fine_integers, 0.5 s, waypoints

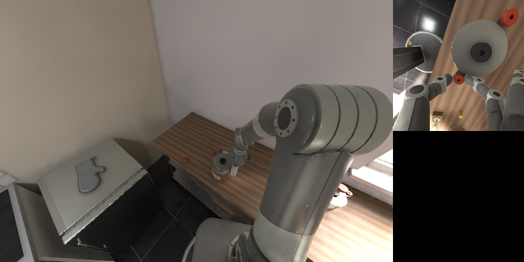R 462 30 178, 0 0 -100, 99 -13 0, 26, tips 0 -26 176, 30 121 160, 0 23 178, -30 125 157. Base. Camera 21 171 883, 71 13 -69, 18 -98 0
46179,2965,17767,-23588,-20707,-18,2556,0,-2588,17594,3034,12110,16028,0,2298,17834,-3034,12458,15669,0,0,0

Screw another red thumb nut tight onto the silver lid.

46159,2964,17771,-27926,-14324,-28,427,0,-438,16787,3034,11934,16137,0,-990,16284,-3034,11973,16193,-2,0,1
